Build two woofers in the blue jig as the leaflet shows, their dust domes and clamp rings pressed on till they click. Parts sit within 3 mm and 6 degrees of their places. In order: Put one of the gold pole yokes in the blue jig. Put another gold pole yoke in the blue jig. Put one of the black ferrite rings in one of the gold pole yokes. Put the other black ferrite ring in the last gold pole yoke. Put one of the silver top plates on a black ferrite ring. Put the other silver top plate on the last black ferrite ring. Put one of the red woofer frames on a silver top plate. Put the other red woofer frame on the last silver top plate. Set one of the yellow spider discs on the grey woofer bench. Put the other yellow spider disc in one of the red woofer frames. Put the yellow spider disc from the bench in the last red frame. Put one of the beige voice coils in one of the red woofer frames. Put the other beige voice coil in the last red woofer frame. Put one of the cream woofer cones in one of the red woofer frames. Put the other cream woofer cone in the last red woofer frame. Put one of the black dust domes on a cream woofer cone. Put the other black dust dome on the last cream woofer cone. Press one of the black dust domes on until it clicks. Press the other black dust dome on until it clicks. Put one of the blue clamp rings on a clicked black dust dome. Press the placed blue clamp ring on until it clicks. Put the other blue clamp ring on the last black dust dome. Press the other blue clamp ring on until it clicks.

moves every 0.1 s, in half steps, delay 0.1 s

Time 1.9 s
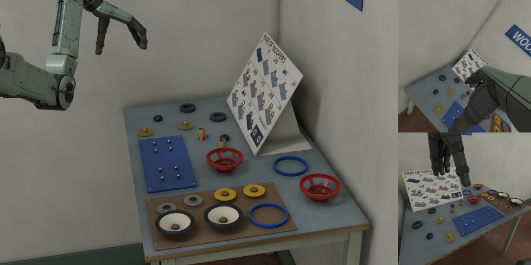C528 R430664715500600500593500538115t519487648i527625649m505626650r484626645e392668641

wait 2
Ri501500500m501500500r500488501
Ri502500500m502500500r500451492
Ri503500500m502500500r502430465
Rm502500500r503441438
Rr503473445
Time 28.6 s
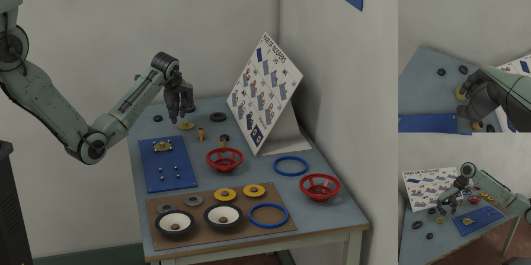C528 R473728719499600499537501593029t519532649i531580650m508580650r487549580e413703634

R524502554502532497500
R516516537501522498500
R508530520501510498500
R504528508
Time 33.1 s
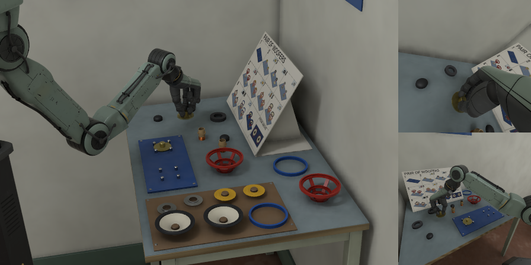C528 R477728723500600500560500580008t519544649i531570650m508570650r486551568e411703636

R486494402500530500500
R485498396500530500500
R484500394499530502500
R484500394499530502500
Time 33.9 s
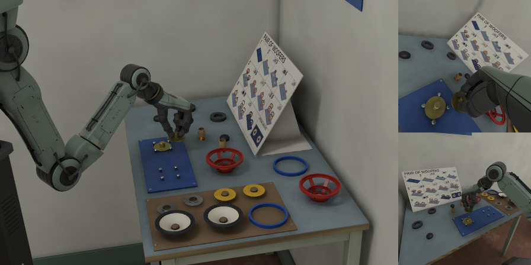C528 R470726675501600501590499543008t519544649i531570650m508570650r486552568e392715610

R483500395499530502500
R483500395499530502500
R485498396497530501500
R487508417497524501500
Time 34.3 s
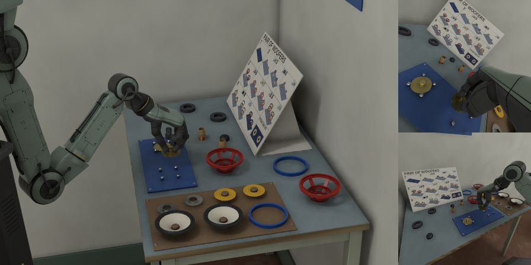C528 R467726654500600501597500524008t519544649i531570650m508570650r486552568e382717600

R493524452497514501500
R499530480497506501500
R499526494
R500514500
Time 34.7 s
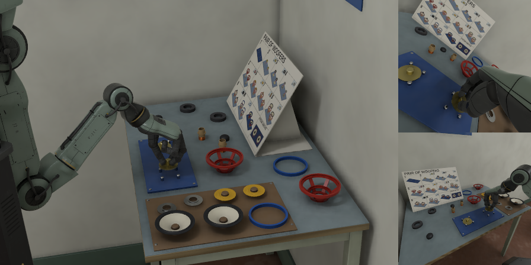C528 R466731648500600500598500517008t519544649i531570650m508570650r486552568e377718596

hold
hold
R500500500
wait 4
R500508500502500497500
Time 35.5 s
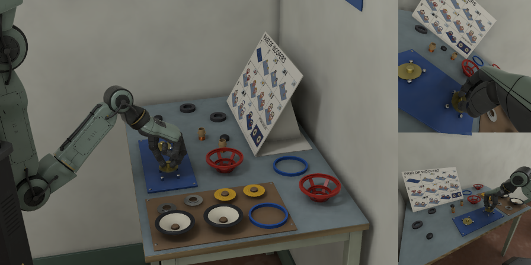C528 R466732648500600500598500518008t519544649i531570650m508570650r486552568e376718596

R498518499506500494500
R498520499
R498514499
R500512500
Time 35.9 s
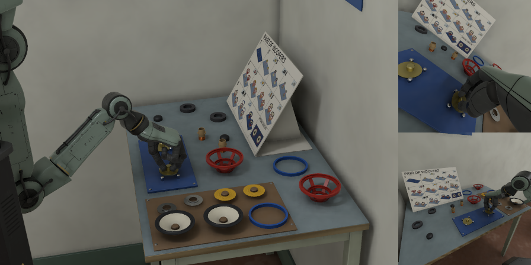C528 R466736648502600502598497518008t519544649i531570650m508570650r486552568e373717593

R502514501
R500514500
R498512499
hold
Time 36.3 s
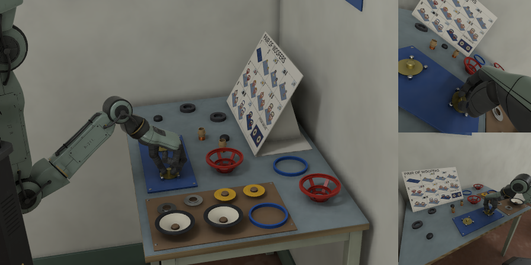C528 R466739648502600502598497517008t519544649i531570650m508571650r486552568e371717592

hold
hold
Rt502512497i499492497
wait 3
R499506502t501506499i499496499m500497499
Rt500499500i499500500m500499500
Ri500501500m500501500
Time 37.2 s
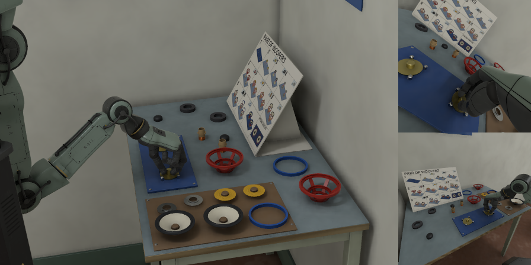C528 R466739648502600502598497517008t519544649i532571650m508571650r486552568e372717592

R500506500t500499500
Rt500499500i500501500m500501500
Rt500498500i500501500m500501500
Rt500494500i500505500m500505500r500500501
Rt500491500i499505500m500507500r500498505
Rt501490500r500499506
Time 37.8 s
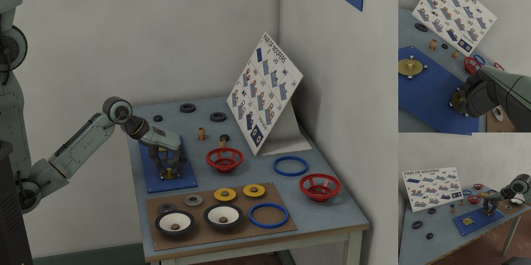C528 R467739648502600503598497517017t519540648i531576650m508576650r487551569e372717592

Rt501491501i499501500m500501500r500499506
Rt501492501m500498500r500499506
Rr500498505
Rt500495501r500499504
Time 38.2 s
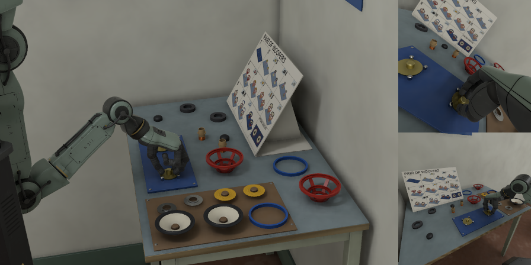C528 R467739648502600503598497517024t520535648i530577651m508577650r487549577e372717592

hold
hold
R498484499t500492501i500504500m500505500
R501462503t500488501i500508500m500508500
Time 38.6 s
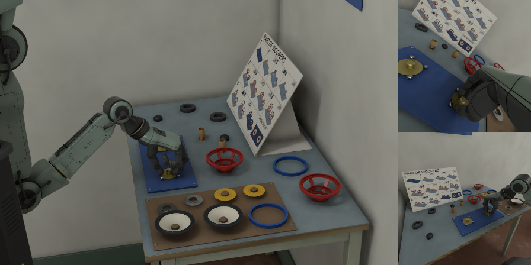C528 R467736648502600502598497517032t520529649i530579650m508579650r487549579e372717593

R509448523500494500500t500491500i500510500m500511500
R518450545500488500500t500493500i500511500m500511500
R530470570497480501500t500493500i500511500m500511500
R540490591497474501500t500492500i500511500m500511500
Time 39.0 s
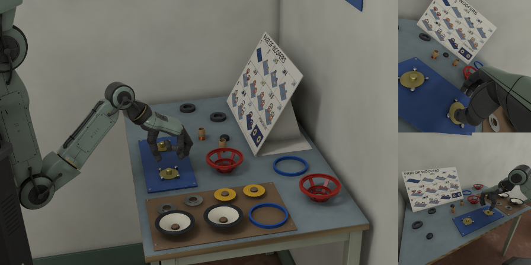C528 R470728657502600502596497526053t520520649i530592651m508592650r487549579e383717600

R544500601500472500500t500493500
R544500601500472500500
R542500600500472500500
R544500601502474501500
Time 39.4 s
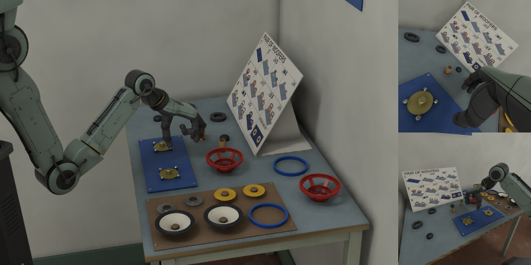C528 R481728682501600500588499548067t520513649i530599651m508599650r487549580e397714613

R544502601502474501500
R545502599501472498500
R545500599501472498500
R544500601503472499500
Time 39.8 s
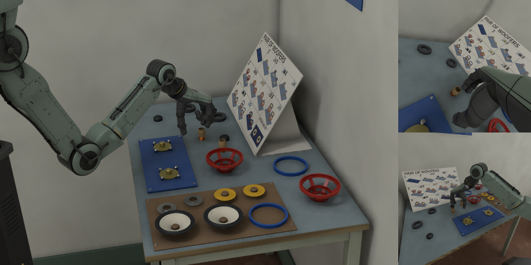C528 R491728704500600500575500566067t520513649i530599651m508599650r487549580e411707627

R543500602503472499500
R542502600501472498500
R540502591501474498500
R536500584503478499500
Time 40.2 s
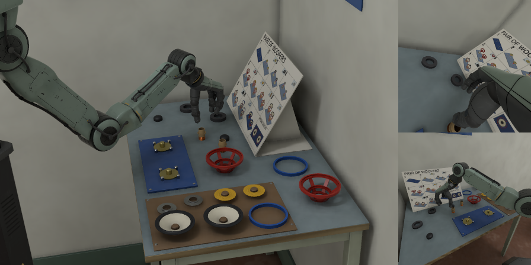C528 R499729723500600499562501578067t520513649i530599651m508599650r487549580e424695640

R533500574503480499500
R529502562501480498500
R526502555501482498500
R521510548503486499500
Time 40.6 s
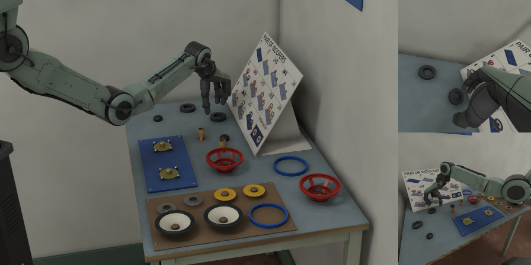C528 R505729738500600499549501587067t520513649i530599651m508599650r487549580e433681651

R513530530
R507542514
R504534505
R502518501
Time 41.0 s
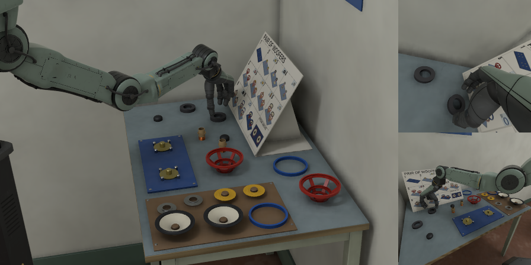C528 R507735743500600500547501588067t520513649i530599651m508599650r487549580e436675654

R501508498
hold
hold
hold
hold
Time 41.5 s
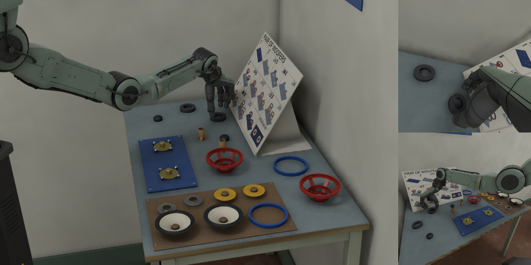C528 R507736743500600500547500588067t520513649i530599651m508599650r487549580e436675654

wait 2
R500504500500494500500
R500510500500488500500
R500516500500486500500
R500518500500488500500
